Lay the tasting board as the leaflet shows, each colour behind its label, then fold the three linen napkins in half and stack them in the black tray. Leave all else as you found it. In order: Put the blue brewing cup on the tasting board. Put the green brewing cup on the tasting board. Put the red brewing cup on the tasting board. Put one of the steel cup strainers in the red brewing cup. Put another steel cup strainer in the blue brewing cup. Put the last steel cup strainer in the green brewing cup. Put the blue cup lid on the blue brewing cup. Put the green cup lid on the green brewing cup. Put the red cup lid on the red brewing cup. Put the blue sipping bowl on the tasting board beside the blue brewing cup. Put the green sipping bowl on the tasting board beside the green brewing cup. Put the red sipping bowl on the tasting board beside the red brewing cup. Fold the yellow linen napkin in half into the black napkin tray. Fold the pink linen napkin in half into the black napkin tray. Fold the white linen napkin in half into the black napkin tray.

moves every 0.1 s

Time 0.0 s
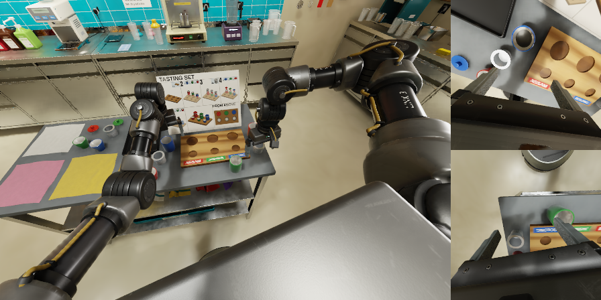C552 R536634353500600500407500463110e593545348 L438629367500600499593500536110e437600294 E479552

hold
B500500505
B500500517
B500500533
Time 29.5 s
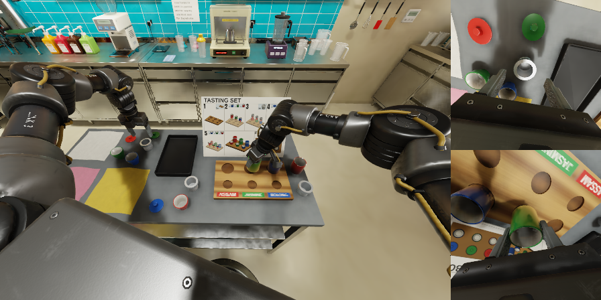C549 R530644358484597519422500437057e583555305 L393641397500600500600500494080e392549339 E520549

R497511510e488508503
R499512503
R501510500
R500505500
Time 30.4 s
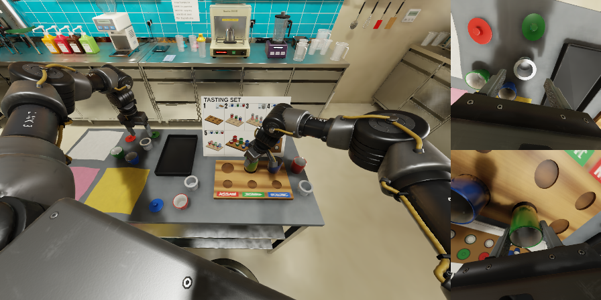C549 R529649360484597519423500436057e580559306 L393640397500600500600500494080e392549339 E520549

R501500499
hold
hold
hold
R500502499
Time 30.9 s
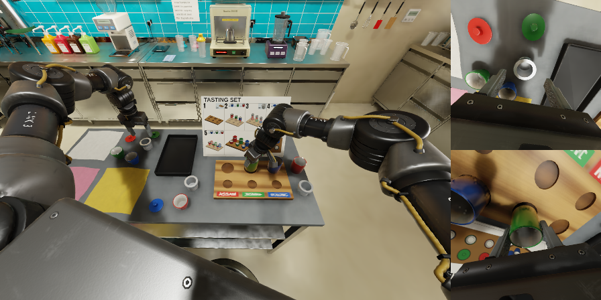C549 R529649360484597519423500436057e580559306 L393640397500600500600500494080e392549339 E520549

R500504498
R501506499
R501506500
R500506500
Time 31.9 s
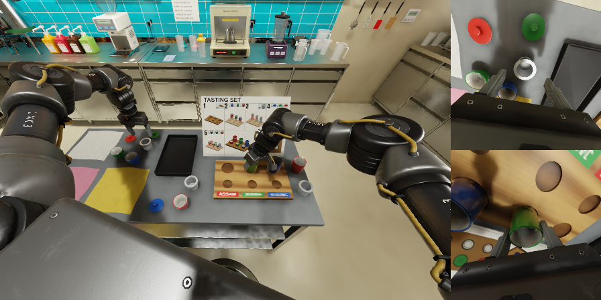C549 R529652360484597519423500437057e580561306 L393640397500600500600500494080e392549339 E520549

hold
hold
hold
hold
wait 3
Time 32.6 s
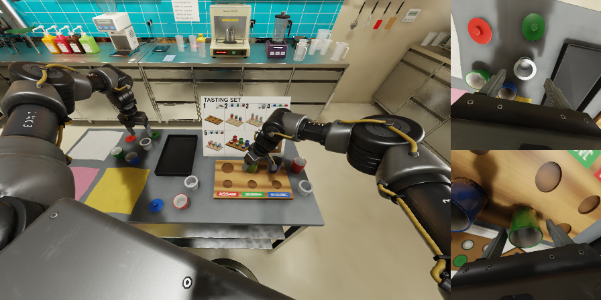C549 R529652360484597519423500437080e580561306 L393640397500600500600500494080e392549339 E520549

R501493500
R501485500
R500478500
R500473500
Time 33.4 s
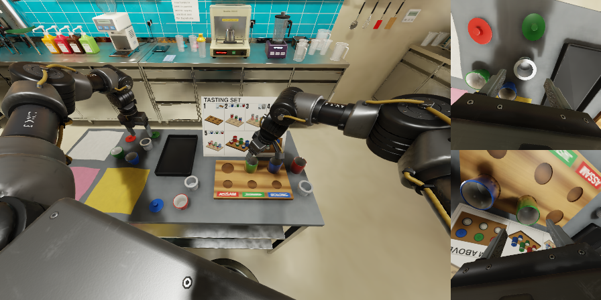C549 R534635360485597521421501439080e587549305 L393641397500600500600500494080e393549339 E520549

R544496502504513502500
R549501501503514502500
R550501502503514502500
R548501502504513502500
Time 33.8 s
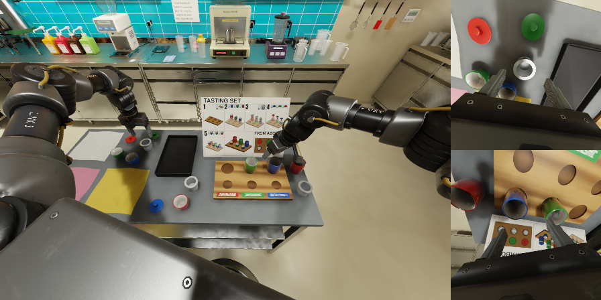C549 R551634361486595528411501454080e603551299 L393641397500600500600500494080e392549339 E520549

R548501501504513501500e533501482
R549502501504513501500e532502481
R544501501504512502500e527503482 Le501498500
R540501501503511502500
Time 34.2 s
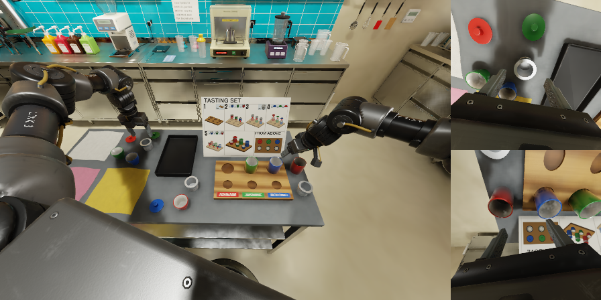C549 R575634362491593537403501475080e618552290 L393641397500600500600500494080e393549339 E520549

R533501501502509501500
R526500501502507500500
R515505500501504500500
R506507500501502500500
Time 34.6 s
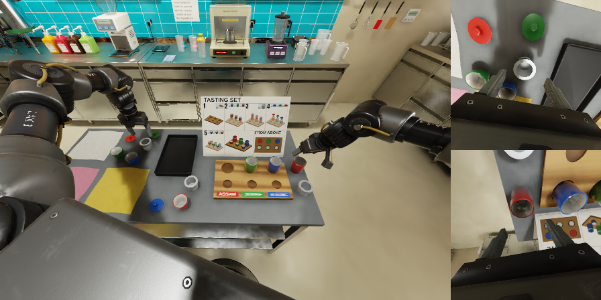C549 R586635362494591540401500485080e623553286 L393640397500600500600500494080e392548339 E520549

hold
R501501500
hold
hold
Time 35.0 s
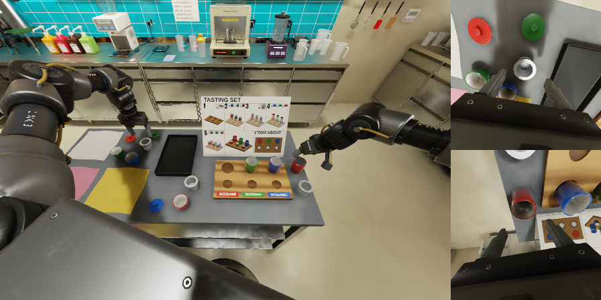C549 R587636362494591541401500486080e624554286 L393640397500600500600500494080e392548339 E520549

R500505500
R500511500
R500516500
R500520500
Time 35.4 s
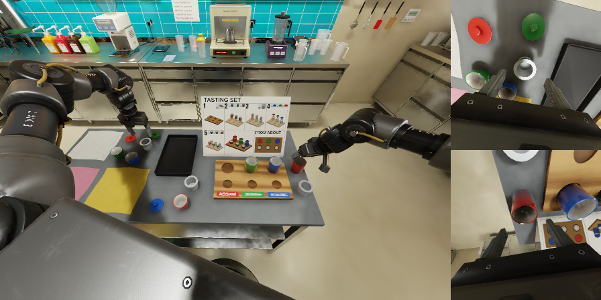C549 R587640362495591540401500486080e623557286 L393640397500600500600500494080e392548339 E520549

R500523500
R500524500e496513502
R499522500
R499519500
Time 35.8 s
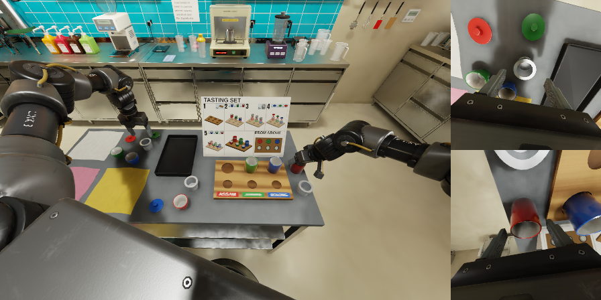C549 R586651362494591540401500486080e621563287 L393640397500600500600500494080e392548339 E520549

R500514500
R500510500
hold
hold
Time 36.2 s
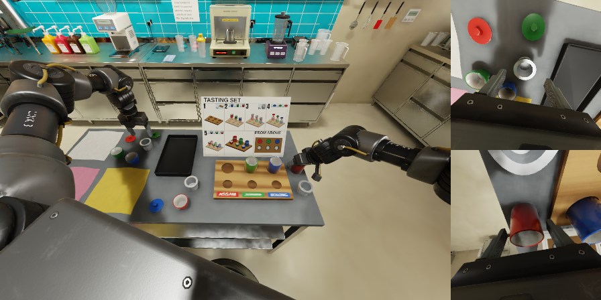C549 R586655362494591541401500486080e621566287 L393640397500600500600500494080e392548339 E520549

hold
R500500500500500500496
hold
hold
R500500499500500500496
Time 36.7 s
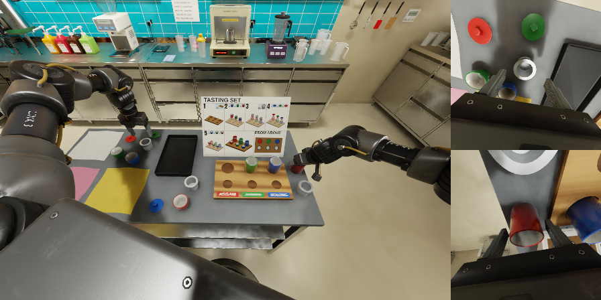C549 R586655363494591541401500486072e621566287 L393640397500600500600500494080e392548339 E520549

hold
R500500499500500500496
R500500500
R500500500500500500496
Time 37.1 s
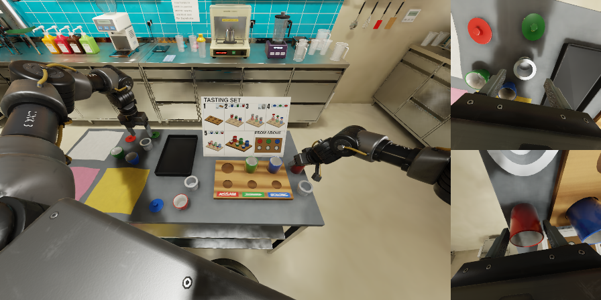C549 R586655362494591541401500486068e621566287 L393640397500600500600500494080e392548339 E520549

hold
R500500500500500500496
hold
R500499500500500500496
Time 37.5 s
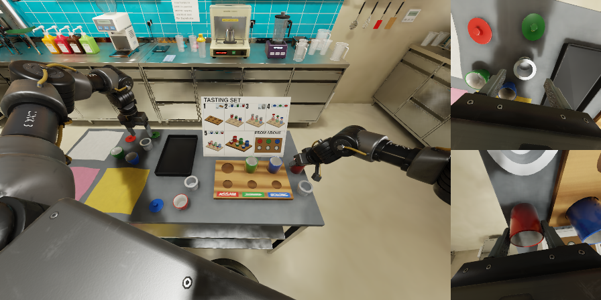C549 R586655362494591541401500486057e621566287 L393640397500600500600500494080e392548339 E520549

hold
R501500500500500500496
hold
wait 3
R500493499
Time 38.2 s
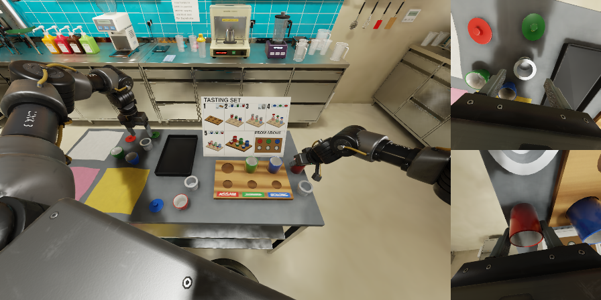C549 R587655362494591540401500486057e621566287 L393640397500600500600500494080e392548339 E520549

R500486499
R500478500
R500472500
R499467500e503477500
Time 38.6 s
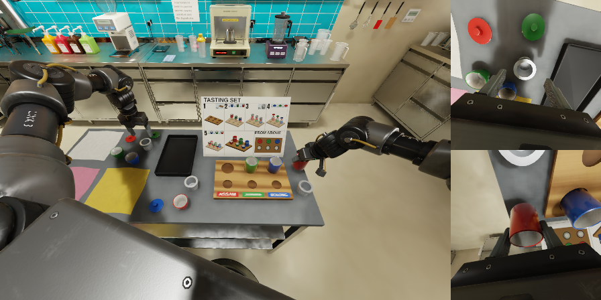C549 R587645362495591541401500486057e622561286 L393640397500600500600500494080e392548339 E520549

R498462500e504473499
R494462500500499500500e500475501
R487466500500498500500e496477503
R473480499500495500500
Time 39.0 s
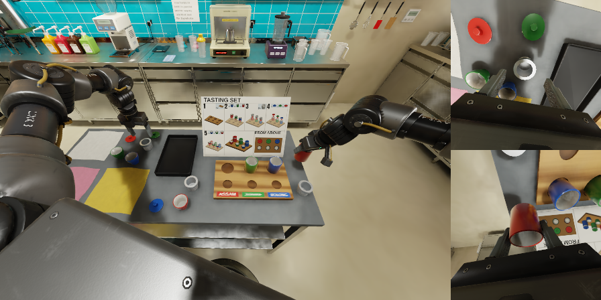C549 R582630362494591541401500484057e622550287 L393640397500600500600500494080e392548339 E520549

R459493499500492500500
R452498500500491500500
R451499500500491500500
R451500499500491500500e473498517
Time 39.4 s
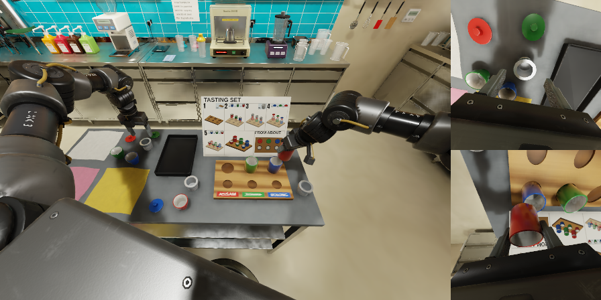C549 R561629362488591539405500470057e614550293 L393640397500600500600500494080e392548339 E520549

R452500498500491500500
R451499498500491501500
R451499499500491501500
R452500499500491500500
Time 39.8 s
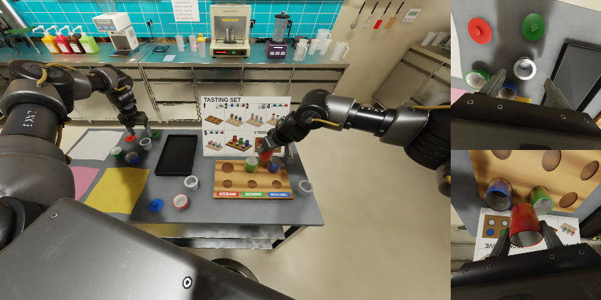C549 R540629362482591537409500458057e601550300 L393640397500600500600500494080e392548339 E520549

R452500499500491500500e467499513
R451499498500491500500e465499512
R452499498500491500500e465498510 L500500499
R452499498500491500500
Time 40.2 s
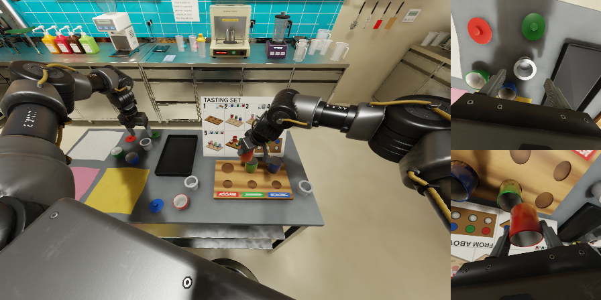C549 R518629361478591534416500445057e586550305 L393641397500600500600500494080e392548339 E520549

R453499499501491500500
R459507499501492500500
R467514499500493501500
R483524499
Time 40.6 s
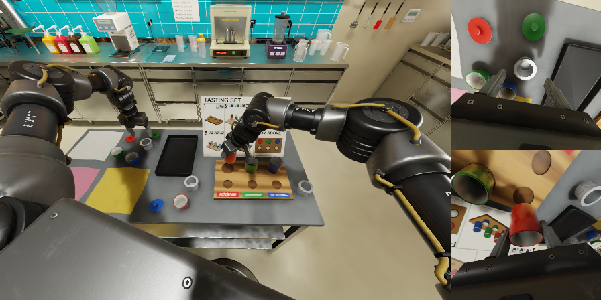C549 R502634361474591531423500436057e572553307 L393641397500600500600500494080e393548339 E520549

R495531500
R500530500
R501525499e496515500
R501518499e497509500
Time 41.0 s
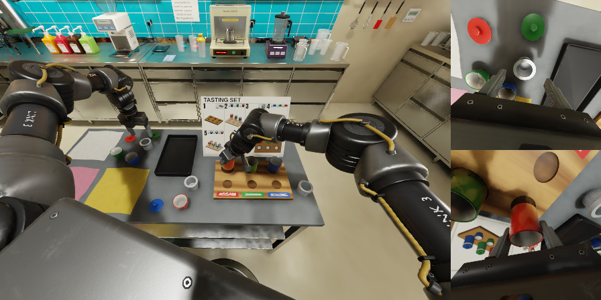C549 R501646361474591531423500436057e568561307 L393640397500600500600500494080e392548339 E520549

R500512499
R500506499
hold
hold
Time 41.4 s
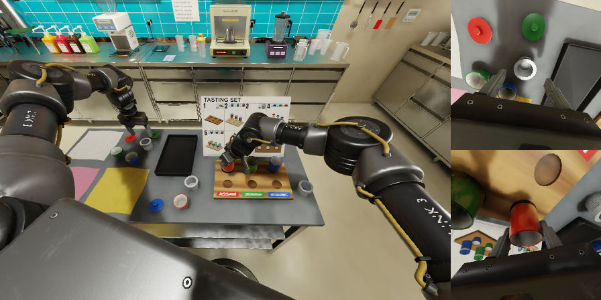C549 R501648360474591531423500436057e568563307 L393640397500600500600500494080e392548339 E520549

R501499500
hold
R500502500
R500505500
R500506500
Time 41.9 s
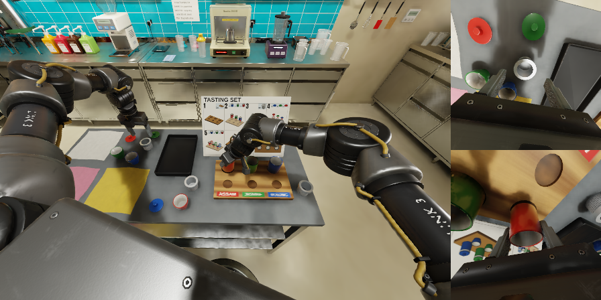C549 R502649361474591531423500436057e568564307 L393640397500600500600500494080e392548339 E520549

R500506500
R500506499
R500505499
hold
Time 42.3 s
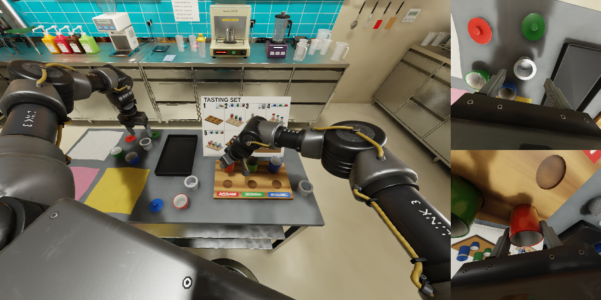C549 R501652361474591531423500436057e567566307 L393640397500600500600500494080e392548339 E520549

hold
R501500500
R501500500500500500523
hold
hold
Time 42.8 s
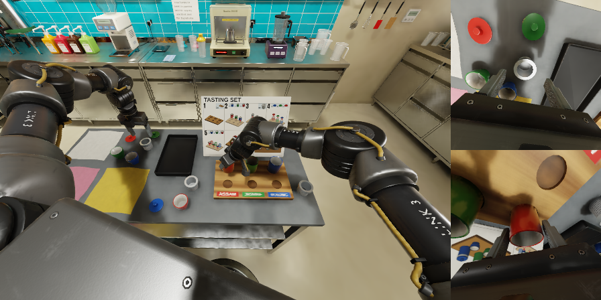C549 R502652361474591532423500436073e568566307 L393640397500600500600500494080e392548339 E520549

hold
hold
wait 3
R500493500 L500501500
R500485500 L500502500
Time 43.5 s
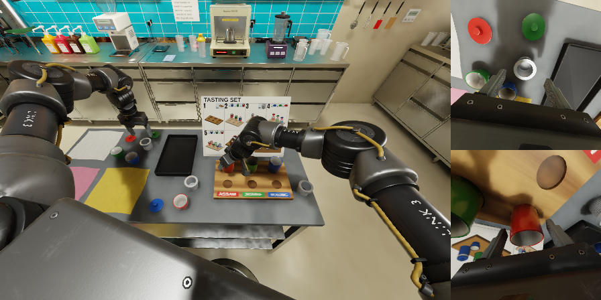C549 R501651361474591532423500436080e568565307 L393640397500600500600500494080e392548339 E520549

R500478500 L500503500
R500473499 L500503500e499506501
R504469498 L500503499
R508469497499500499500 L500504499
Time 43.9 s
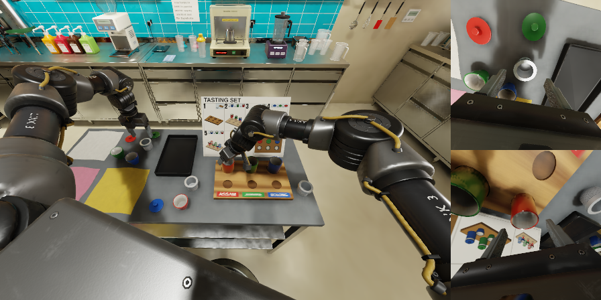C549 R502642361474591532423500436080e570558307 L393642397500600500600500494080e392550339 E520549

R521479492497501498500e516479499 L501505500
R535489488495503497500 L501505501
R545497485494504497500 L501505500
R547501483494504497500 L501505499
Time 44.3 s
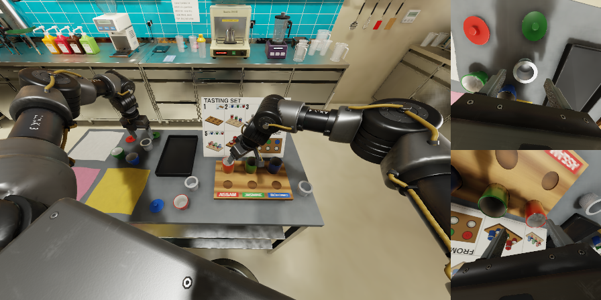C549 R515635356478594527420499439080e581552306 L393646397500600500600500494080e393552339 E520549

R548501483494504496500 L500506500
R547501483494504496500e531492491 L499507500500500500497
R548501483494504496500 L499507500500500500497
R547501483494504496500 L500506499500500500497
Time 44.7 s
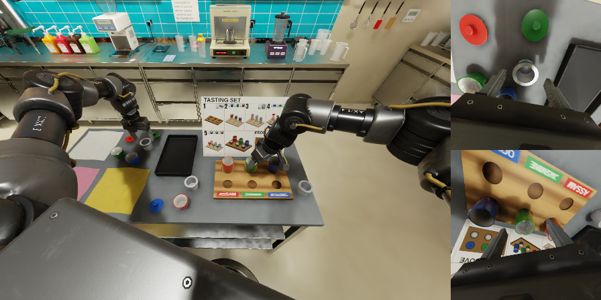C549 R537634348485597520417499445080e595549302 L393648397500600500600500494077e394554340 E520549

R547501483494504496500 L500506500
R547502483493504496500 L500506500
R548501483493504496500e525493487 L500506500
R548501483494504496500e525493486 L500506500
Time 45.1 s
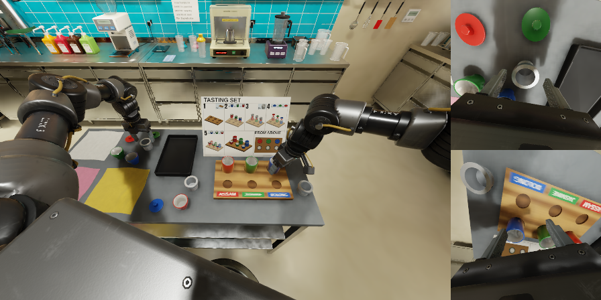C549 R557635341492599512413499450080e607547296 L393651397500600500600500494077e394556340 E520549

R546500483494504496500e523494486 L500504500
R545501483494504496500e521493486 L500503500
R543501484495504497500e517488487 L500504499
R537501486495503497497e514489489 L500504499
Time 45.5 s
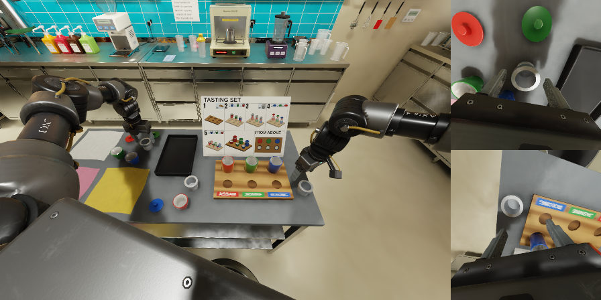C549 R577635334497600504410499455080e617543290 L393652397500600500600500494077e395557340 E520549

R526505490496502498500e509497493 L500503500
R516510495498501498497 L499503500
R507512498 L499503500
R501512499 L500502500
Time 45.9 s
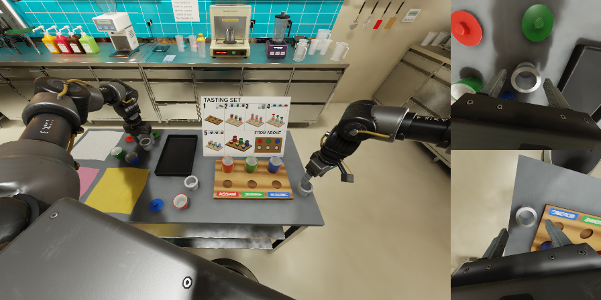C549 R585638331500600500410500457076e620544288 L392654397500600500600500494077e395558340 E520549

R500507500
hold
hold
hold
L500500500500500500496
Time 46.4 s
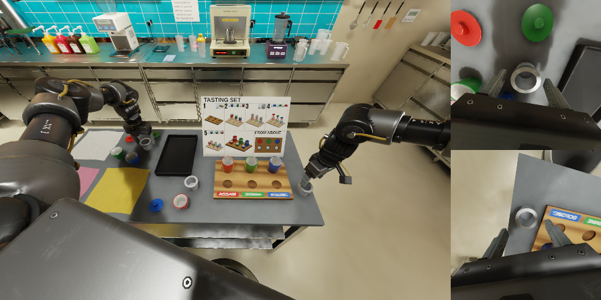C549 R585641331500600500410500457076e620545288 L393654397500600500600500494077e395558340 E520549

hold
hold
L500499500500500500496
hold
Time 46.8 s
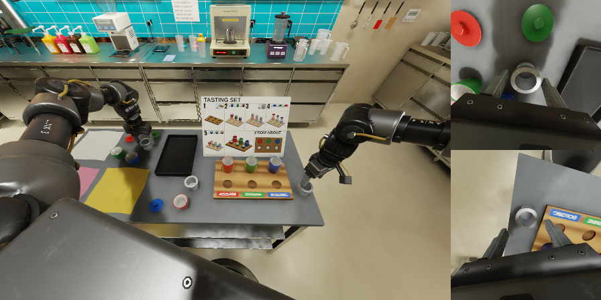C549 R585641331500600500410500457076e620545288 L393654397500600500600500494069e395558340 E520549

L500500500500500500496
hold
L500500500500500500496
hold
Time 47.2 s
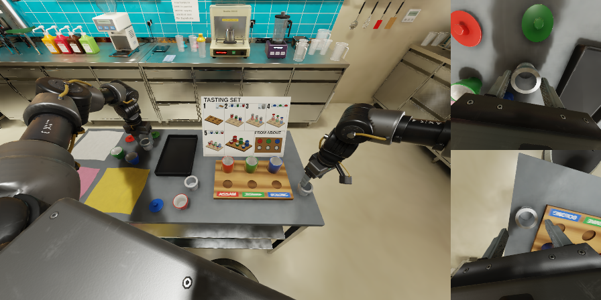C549 R585641331500600500410500457076e620545288 L393654397500600500600500494061e395558340 E520549

L500499500500500500496
hold
L500500499500500500496
hold
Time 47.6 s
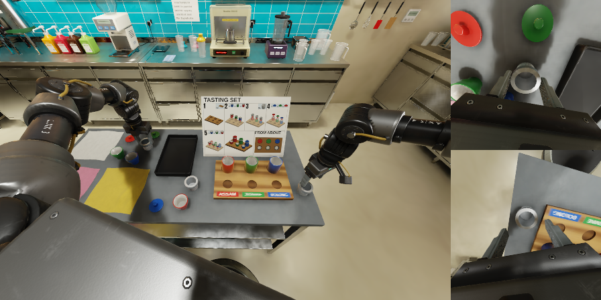C549 R585641331500600500410500457076e620545288 L393654397500600500600500494057e395558340 E520549

hold
hold
hold
R500501500 L500493500
R500502500 L500486500
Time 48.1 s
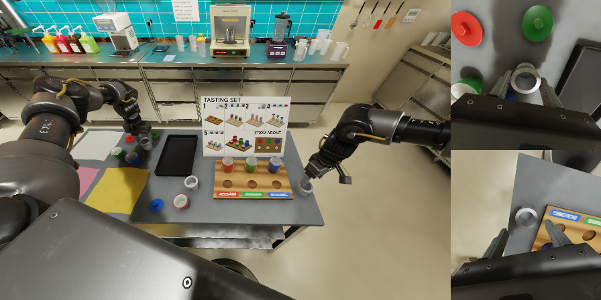C549 R585641331500600500410500457076e620545288 L393652397500600500600500494057e395557340 E520549

R500502499 L500479500
R500502499 L501474499
R500503500 L505471497
R500504500 L510471495500501500500
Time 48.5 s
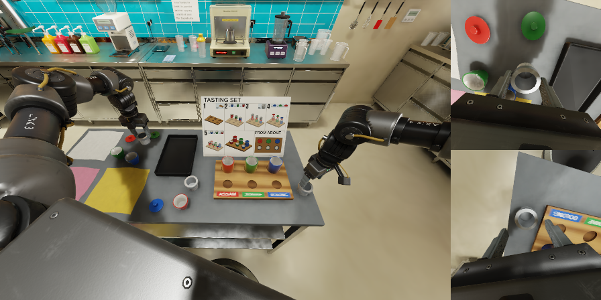C549 R585642331500600500410500457076e620546288 L394641396500600500600500494057e392551339 E520549

R500504500 L520478489500503500500
R500503500 L530485484500505500500e491485493
R500504499 L538491481499506500500
R500505499 L542494479499507500500
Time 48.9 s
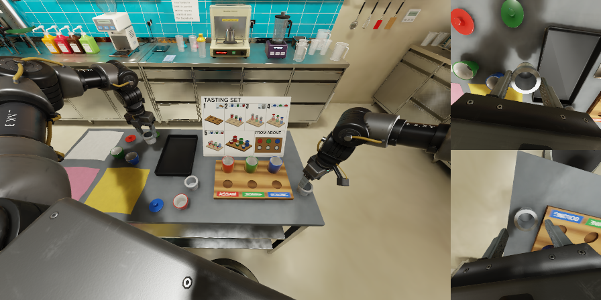C549 R585644331500600500410500457076e620547289 L408635389500600500599500486057e388545336 E520549

R501505500 L543495479500507500500
R500505500 L543495479500507500500
R500505500 L542495478499506499500
R500505500 L543495478499506499500e510496506
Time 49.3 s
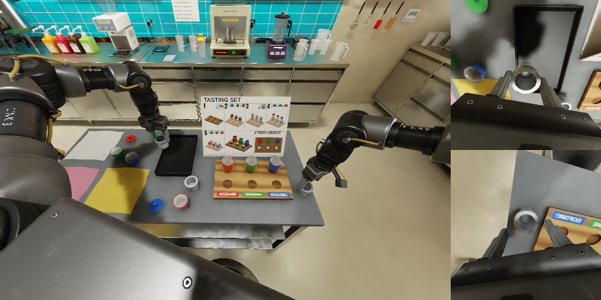C549 R585646331500600500410500457076e619549289 L424633381500600500597500477057e389544336 E520549

R500506500 L543496479499507500500e513495508
R500506500 L543496479499507500500e518495510
R500506499 L542496479500507500500e520494510
R500506499 L543495479500507500500e522489510
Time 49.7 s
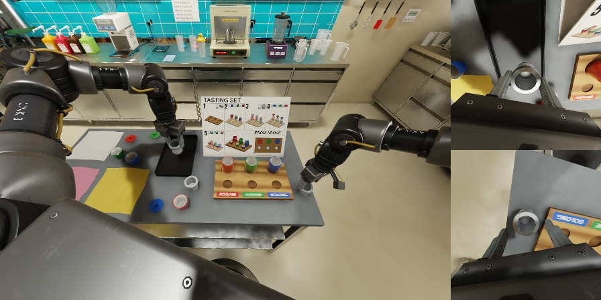C549 R585649331500600500410500457076e619551289 L443631372499600500594501467057e397541340 E520549

R500505500 L543495480499506499500e528487511
R500504500 L543496483499506499500e532491512
R500505500 L545498487500506500500e536496513
R500505500 L546499491500506500500e538497512
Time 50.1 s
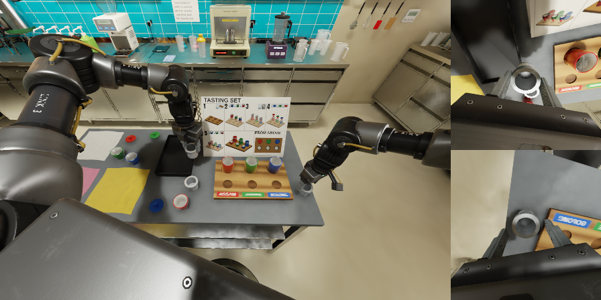C549 R585651331500600500410500457076e619553290 L465630364500600500590500457057e410537346 E520549

R500504500 L547499494500506500500
R500504500 L547499495500506500500
R500503500 L547500494500506499500
R500503499 L546500495500506499500
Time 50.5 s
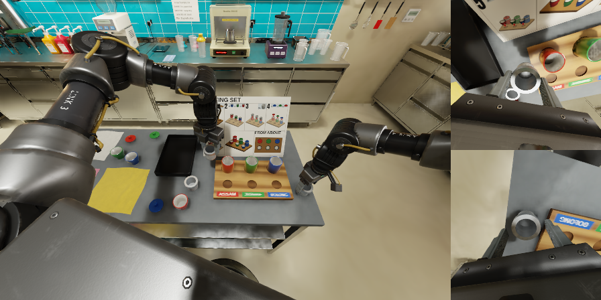C549 R585653331500600500410500457076e618554290 L486630362500600500586500449057e429537350 E520549

R500503499 L542500495500506500500
R500503500 L537500496500505500500e535499501
R500502500 L529501497500504500500e529497499
R499501500 L521503497500503500500e522500499
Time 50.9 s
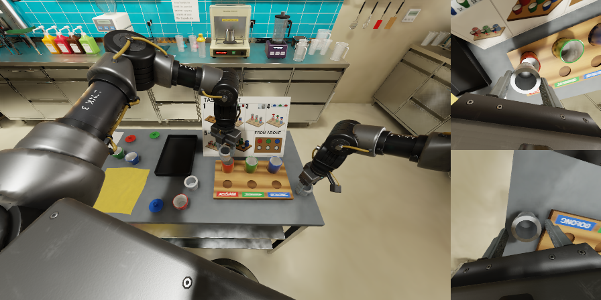C549 R585654331500600500410500457076e618555290 L501630361499600500582500443057e445537350 E520549

R499501500 L511507498
R499501500 L503509500
L499506501
L499502500
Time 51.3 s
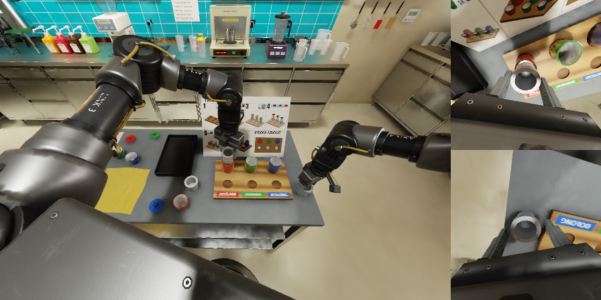C549 R585655331500600500410500457076e618555290 L503633360500600500582500443057e448539351 E520549

hold
hold
hold
hold
R500500500500500500496
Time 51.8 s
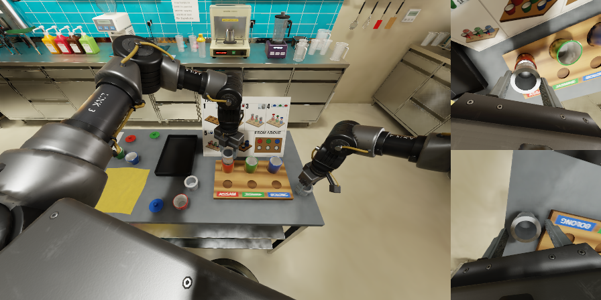C549 R585655331500600500410500457076e618555290 L503633360500600500582500443057e448539351 E520549

hold
hold
R500500500500500500496
hold
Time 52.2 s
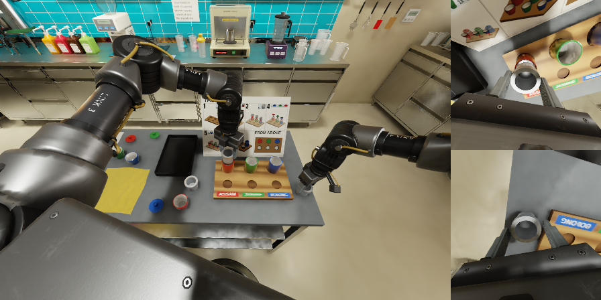C549 R585655331500600500410500457068e618555290 L503633360500600500582500443057e448539351 E520549

R500500500500500500496
hold
R500499499500500500496
hold
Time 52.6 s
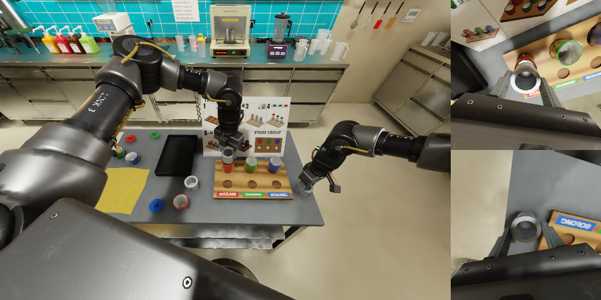C549 R585655331500600500410500457060e618555290 L503633360500600500582500443057e448539351 E520549

R500500500500500500496
hold
R500500500500500500496
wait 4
L500503500
